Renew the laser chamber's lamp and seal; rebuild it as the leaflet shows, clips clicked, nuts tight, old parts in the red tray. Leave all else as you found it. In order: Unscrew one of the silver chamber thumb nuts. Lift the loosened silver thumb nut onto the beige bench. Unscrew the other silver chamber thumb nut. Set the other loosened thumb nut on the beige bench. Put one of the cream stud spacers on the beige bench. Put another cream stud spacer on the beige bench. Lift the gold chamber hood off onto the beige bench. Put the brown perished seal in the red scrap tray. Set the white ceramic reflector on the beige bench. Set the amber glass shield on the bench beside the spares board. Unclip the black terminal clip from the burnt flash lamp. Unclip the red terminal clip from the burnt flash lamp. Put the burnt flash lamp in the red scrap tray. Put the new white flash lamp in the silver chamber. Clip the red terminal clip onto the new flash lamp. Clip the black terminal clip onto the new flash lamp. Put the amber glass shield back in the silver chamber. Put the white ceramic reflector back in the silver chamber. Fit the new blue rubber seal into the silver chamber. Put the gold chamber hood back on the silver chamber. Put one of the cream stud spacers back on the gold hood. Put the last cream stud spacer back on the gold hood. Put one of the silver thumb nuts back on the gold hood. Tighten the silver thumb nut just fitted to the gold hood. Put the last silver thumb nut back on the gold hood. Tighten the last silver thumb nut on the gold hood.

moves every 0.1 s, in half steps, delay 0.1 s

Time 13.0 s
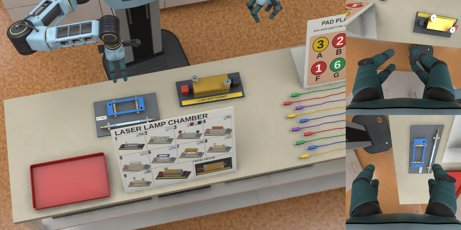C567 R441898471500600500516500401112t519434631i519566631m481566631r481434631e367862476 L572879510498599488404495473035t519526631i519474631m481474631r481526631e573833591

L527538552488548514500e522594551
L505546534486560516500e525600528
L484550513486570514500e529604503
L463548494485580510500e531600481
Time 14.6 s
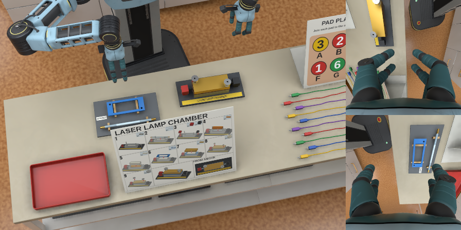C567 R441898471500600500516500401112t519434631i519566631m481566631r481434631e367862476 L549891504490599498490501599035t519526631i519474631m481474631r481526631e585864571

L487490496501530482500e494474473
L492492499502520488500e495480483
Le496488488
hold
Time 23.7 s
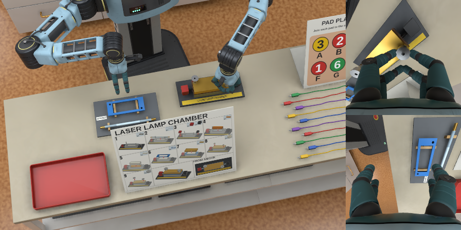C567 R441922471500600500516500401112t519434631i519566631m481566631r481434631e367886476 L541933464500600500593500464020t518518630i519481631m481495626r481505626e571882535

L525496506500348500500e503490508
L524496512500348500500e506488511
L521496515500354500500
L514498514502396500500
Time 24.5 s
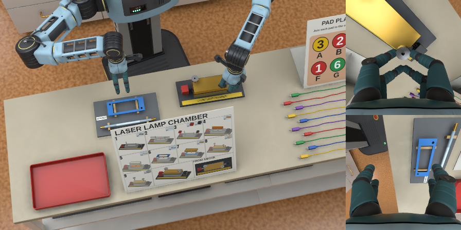C567 R441922471500600500516500401112t519434631i519566631m481566631r481434631e367886476 L546933466500600500566500575020t518517630i519481631m481495626r481505626e573880538

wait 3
L501496504
hold
hold
L498496502500506500500t500485494i499525489m500515491r500485491
L496496501500520500500t499500500i500501500m500501500r500501500
L491496497500560500500t500502500i500498500m500498500r500502500
L485496494500604500500t500504500i500496500m500496500r500503500
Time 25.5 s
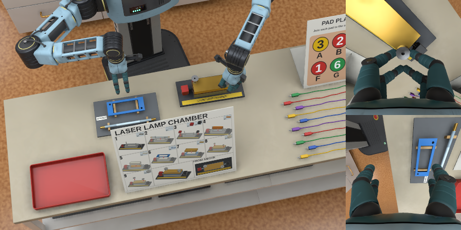C567 R441922471500600500516500401112t519434631i519566631m481566631r481434631e367886476 L546933465500600500568500573022t518518630i519480631m481495626r481506626e573880538

L479498493500636500500t501506500i500495499m500489501r500510501
L477500496500650500500t501506500i500496499m500487503r500513503
L476500500500654500500t500503501i500498500m500487504r500513504
L477498506498654500500m500491503r500509503
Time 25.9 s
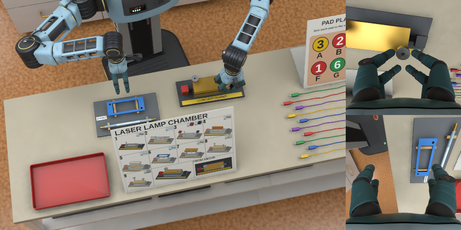C567 R441922471500600500516500401112t519434631i519566631m481566631r481434631e367886476 L543933464500600500600500505034t519525630i519474631m481484628r481517628e571882535

L476498512498654500500m500494502r500506502e500504498
L478498516498654500500i500501500m500496501e503500504
L483500521500654500500
L487500522500654500500
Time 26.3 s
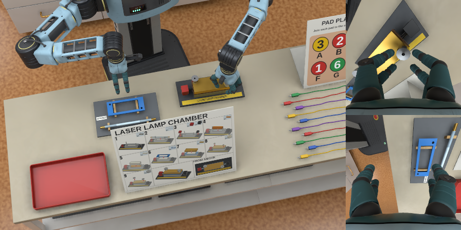C567 R441922471500600500516500401112t519434631i519566631m481566631r481434631e367886476 L540933465500600500575500434034t518525631i519474631m481477631r481524631e571882535

L494500525500654500500
L498500527500654500500
L504498526500654500500
L508498525500654500500
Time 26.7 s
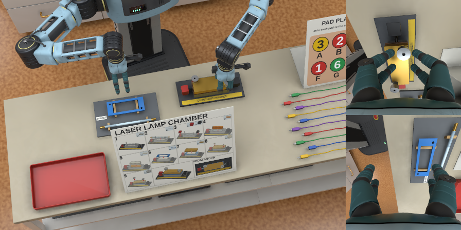C567 R441922471500600500516500401112t519434631i519566631m481566631r481434631e367886476 L538933469500600500498500400034t518525631i519475631m481475631r481524631e573883537

L514498522500654500500e511502516
L517500519500654500500
L521500515500654500500
L522500511500654500500
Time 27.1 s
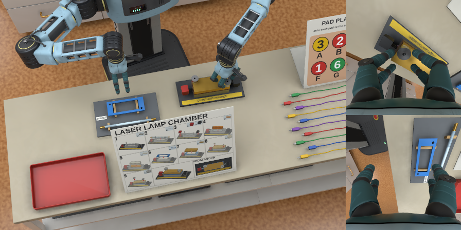C567 R441922471500600500516500401112t519434631i519566631m481566631r481434631e367886476 L540933473500600500415500447034t518525631i519475631m481475631r481524631e576885541

L523498504500654500500
L524498500500654500500
L523498494500654500500
L521500491500654500500e497500494
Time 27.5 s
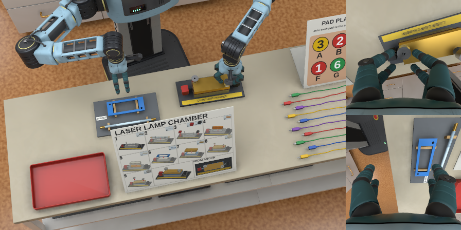C567 R441922471500600500516500401112t519434631i519566631m481566631r481434631e367886476 L544933473500600500402500520034t518525631i519475631m481475631r481524631e576886542

L516500485500654500500
L513498482500654500500
L507498479500654500500
L505498479498646500500
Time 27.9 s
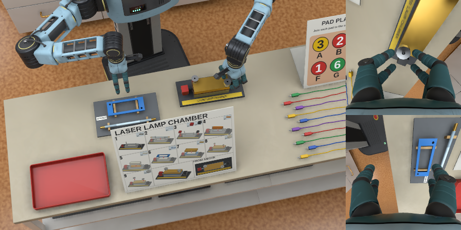C567 R441922471500600500516500401112t519434631i519566631m481566631r481434631e367886476 L547933471500600500453500588034t518525631i519475631m481475631r481524631e576886541

L502500486498606500500
hold
L500500498500522498500
hold
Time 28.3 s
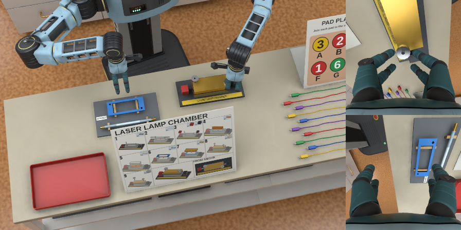C567 R441922471500600500516500401112t519434631i519566631m481566631r481434631e367886476 L547933468500600500517500599034t518525631i519475631m481475631r481524631e575887539

L498498502
L498498502500500500500
Lt500495500i500505500m500505500r500495500
L500500502500498500500
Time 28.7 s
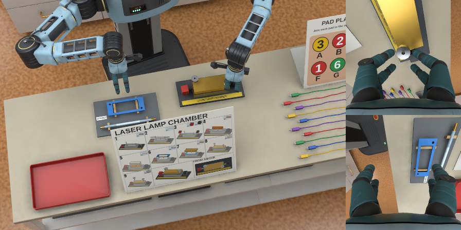C567 R441922471500600500516500401112t519434631i519566631m481566631r481434631e367886476 L547933468500600500520500598034t518525631i519475631m481475631r481524631e575887539

L500500502500496500500t500495500i500505500
L501500504500494500500t500495500i500505500m500505500r500495500
L499498504500488500500t500497500i500499500m500505500
L499498506500478500500t500497499i500504499m500503499r500497499
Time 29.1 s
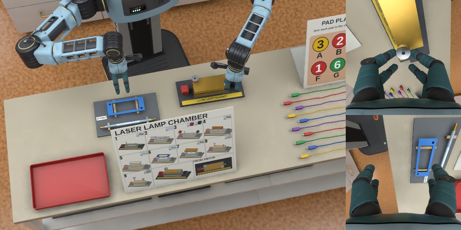C567 R441922471500600500516500401112t519434631i519566631m481566631r481434631e367886476 L547933468500600500518500598024t518520631i519479631m481481631r481519631e575887539

L500498510500450500500t500492497i500515495m500511496r500489496
L499500516500410500500t500486494i500524490m500518491r500481491
L495498521500376500500t500484493i500525489m500519491r500481491e506494511
L490498524498358500500t501483494i500526489m500514494r500486494e506490511
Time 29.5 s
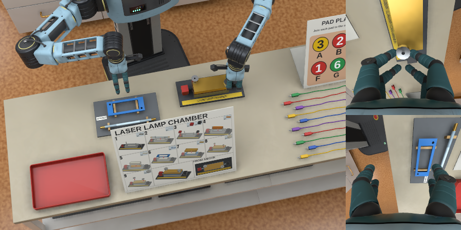C567 R441922471500600500516500401112t519434631i519566631m481566631r481434631e367886476 L547933469500600500494500600021t518518631i519481631m481491627r481508627e575887540

L487498520498350500500m500511495r500490495
L483498519500348500500
L480498513500348502500
L477498510500348500500
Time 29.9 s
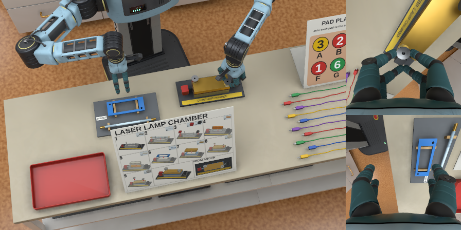C567 R441922471500600500516500401112t519434631i519566631m481566631r481434631e367886476 L546933472500600500423500563021t519519631i519481631m481494626r481506626e576886542

L476498504500348500500
L475498498500346500500e492488489
L477498494500346500500
L480498489500346500500
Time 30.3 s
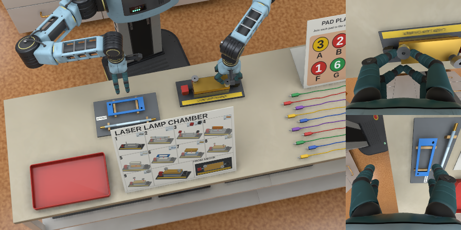C567 R441922471500600500516500401112t519434631i519566631m481566631r481434631e367886476 L542933474500600500402500483021t519519631i519481631m481494626r481506626e576885541

L483498484500348500500
L487498482500348500500
L493498479500348498500
L498500478500346498500
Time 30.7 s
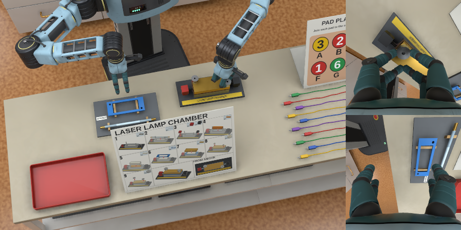C567 R441922471500600500516500401112t519434631i519566631m481566631r481434631e367886476 L538933471500600501449500414021t519519631i519481631m481494626r481506626e574884539

L502500477500346498500
L509498478498346498500e488486486
L513498482498348500500
L518498485500348500500
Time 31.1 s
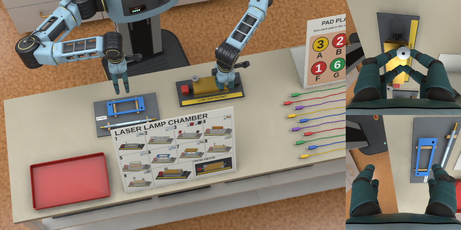C567 R441922471500600500516500401112t519434631i519566631m481566631r481434631e367886476 L538933467500600501533501406021t519519631i519481631m481494626r481506626e572883536

L520500489500348500500
L523498492500348500500
L526498498500348500500
L527498504500346500500
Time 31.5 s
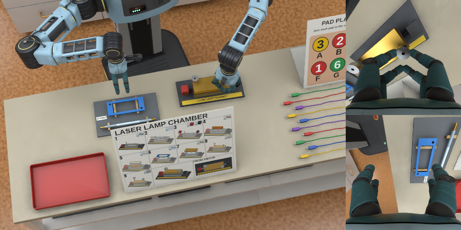C567 R441922471500600500516500401112t519434631i519566631m481566631r481434631e367886476 L541933464500600500593500464021t519519631i519481631m481494626r481506626e571882535

L526498508500346500500
L523498515500346500500
L519498515500374500500e506490511
L510500513500420500500
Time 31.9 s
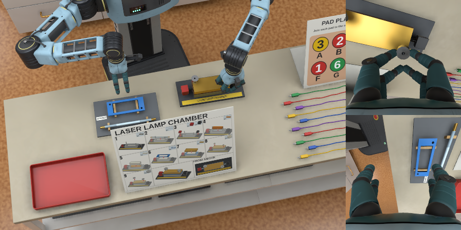C567 R441922471500600500516500401112t519434631i519566631m481566631r481434631e367886476 L545933464500600500588500548021t519518631i519481631m481494626r481506626e572881537

hold
hold
Li501525489
Li501525489
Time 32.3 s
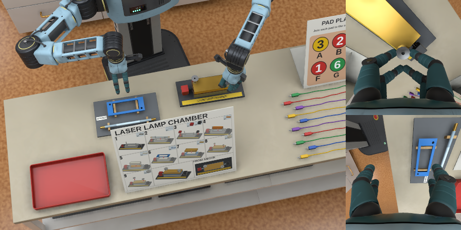C567 R441922471500600500516500401112t519434631i519566631m481566631r481434631e367886476 L546933466500600499566500575021t519518631i519481631m481494626r481506626e573880538

Lt500488495i501520492m500508496r500492496
L498498502500508500500t500496499i500507498m500503499r500497499
L496498501500520500500t500501500i500499500m500499500r500501500
L491500497500562500500t500503500i500497500m500497500r500503500
L485500492500604500500t500505500i500495500m500495500r500505500
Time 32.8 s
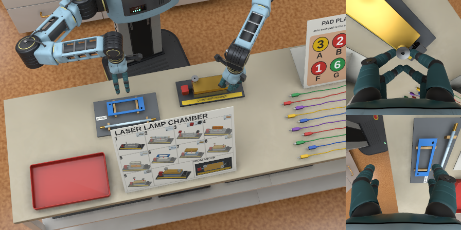C567 R441922471500600500516500401112t519434631i519566631m481566631r481434631e367886476 L546932465500600500568500573023t519519631i519479631m481493627r481507627e573880538

L479500493500636500500t500507500i500494500m500488503r500512503
L477498494500650500500t500504500m500487503r500513503
L476500502500652498500i500499500m500488503r500512503
L477498506500654500500i500501500m500492502r500508502
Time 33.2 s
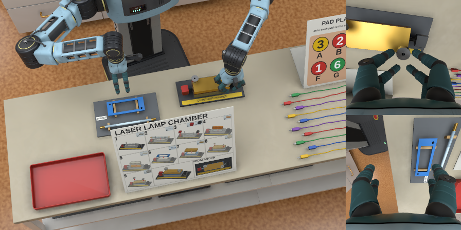C567 R441922471500600500516500401112t519434631i519566631m481566631r481434631e367886476 L543933464499600500599501516035t519525631i519474632m481484629r481516629e572881536

L478498512500654500500e497502496
L478498516500654500500e500502498
L483500519500654500500m500498500e505502507
L487500522500654500500r500501500
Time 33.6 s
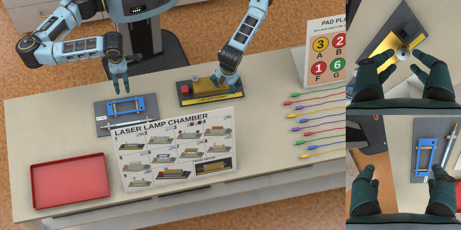C567 R441922471500600500516500401112t519434631i519566631m481566631r481434631e367886476 L540932465500600500576500435035t519525631i519474632m481476631r481524631e571882535

L494500525500654500500m500499500
L498500527500654500500
L504498526500654500500
L508498525500654500500
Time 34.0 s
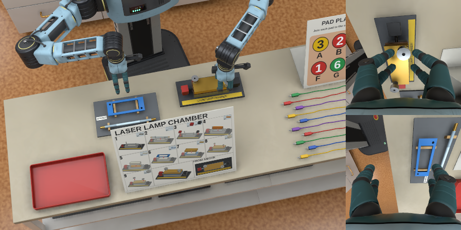C567 R441922471500600500516500401112t519434631i519566631m481566631r481434631e367886476 L538933469500600500487500401035t519525631i519474632m481475631r481525631e573884538

L514498522500654500500
L515500520500654500500e511504516
L521500515500654500500e511502518
L522498511500654500500
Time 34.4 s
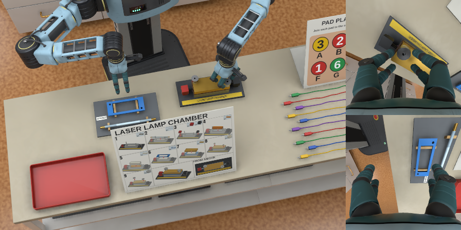C567 R441922471500600500516500401112t519434631i519566631m481566631r481434631e367886476 L540933472500600500422500438035t519525631i519474632m481475631r481525631e575885540

L523498504500654500500
L524498500500654500500
L523500494500654500500
L521500491500654500500
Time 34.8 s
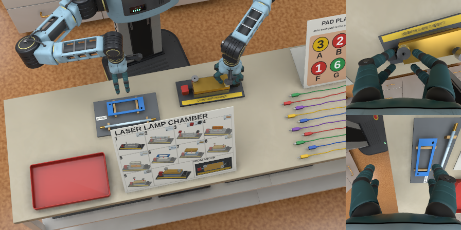C567 R441922471500600500516500401112t519434631i519566631m481566631r481434631e367886476 L544932473500600500405500531035t519525631i519474632m481475631r481525631e577886542

L516500485500654500500
L513498482500654500500e492498485
L509498478500656500500
L505498479500648500500
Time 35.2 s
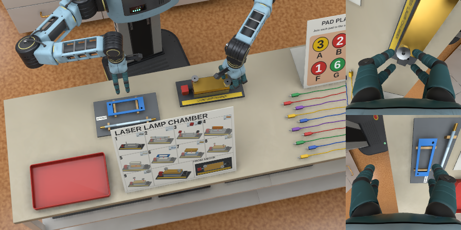C567 R441922471500600500516500401112t519434631i519566631m481566631r481434631e367886476 L547933471500600500453500588035t519525631i519474632m481475631r481525631e576887541

L502498486500606500500
L499500492498558498500
hold
hold
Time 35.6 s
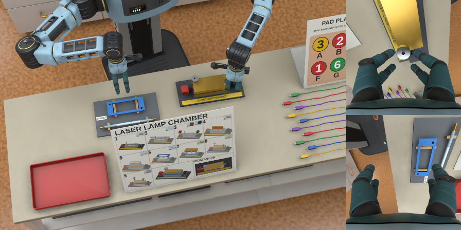C567 R441922471500600500516500401112t519434631i519566631m481566631r481434631e367886476 L547932468500600500517500598035t519525631i519474632m481475631r481525631e575887539

L500498502500500500500
hold
hold
hold
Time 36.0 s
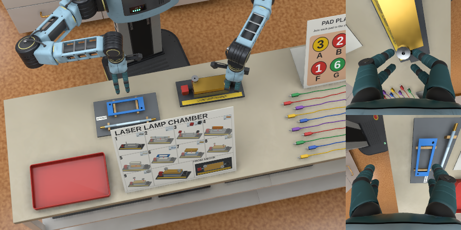C567 R441922471500600500516500401112t519434631i519566631m481566631r481434631e367886476 L547933468500600500520500598035t519525631i519474632m481475631r481525631e575887539

Lt500495500i500506499m500509500r500495500
L499500504500498500500
L501500504500496500500t500495500i500506500m500505500
L501500504500492500500t500495500i500505500m500504500r500495500
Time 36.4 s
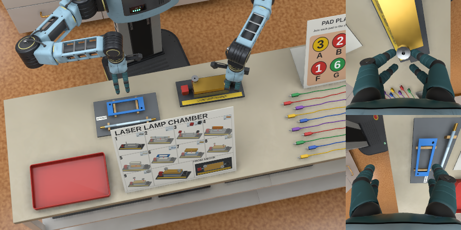C567 R441922471500600500516500401112t519434631i519566631m481566631r481434631e367886476 L547933468500600500519500598026t519521631i519479631m481482631r481521631e575887539

L501498504500482500500t500495500i500499500r500495500
L499498508500468500500t500497499i500505498m500504499r500497499
L498500512500430500500t500492497i500515495m500512496r500489496
L497500519500394500500t500486494i500524491m500519491r500481492
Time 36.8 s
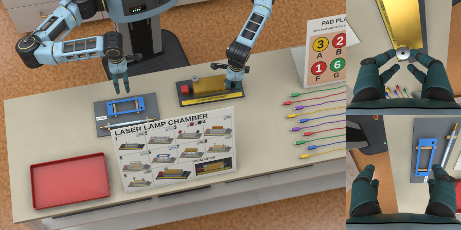C567 R441922471500600500516500401112t519434631i519566631m481566631r481434631e367886476 L547933469500600500502500600023t519519631i519480631m481487630r481515630e575887540

L493498521500364500500t500485493i500525489m500519490r500481491
L487498522500352500500t500483493i500526489m500514493r500486493e506490513
L485498521500348500500m500512494e503490508
L481498517500348500500i500525489
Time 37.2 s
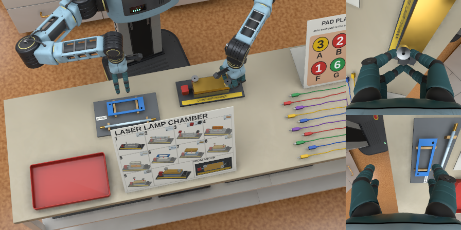C567 R441922471500600500516500401112t519434631i519566631m481566631r481434631e367886476 L546933472500600500438500578021t519518630i519481631m481495626r481507627e576887541

L478498512500348500500
L477498506500348500500
L476498502500348500500
L477498496500346500500
